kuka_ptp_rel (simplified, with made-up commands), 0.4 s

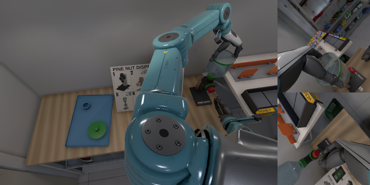R joints 32 15 -85 86 -28 -54 -117, 463 28 189, 85 53 8, 23 -22 -95, 5, tips 15 37 125, 21 57 126, 4 56 125. L joints 76 14 -70 45 94 -64 -46, 600 80 341, 0 0 -100, -37 93 0, 96, tips 32 12 123, 18 -105 124, 4 -100 126. Torso joints 547. Base. Camera -25 243 836, 50 23 -84, 37 -93 -3

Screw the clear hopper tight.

R: PTP_REL {A1 -0.04, A2 0.02, A3 -0.02, A4 0.09, A5 -0.07, A6 -0.07, A7 0.01}
R: GRIP(4.8)
L: PTP_REL {A1 0.13, A2 0.73, A3 -0.10, A4 1.53, A5 -0.79, A6 0.77, A7 2.79}
L: SET_thumb({thumb_x 10.5, thumb_y 11.9, thumb_z -4.6})
L: SET_index({index_x -4.5, index_y -9.3, index_z -3.6})
L: SET_middle({middle_x -3.1, middle_y -6.0, middle_z 0.4})
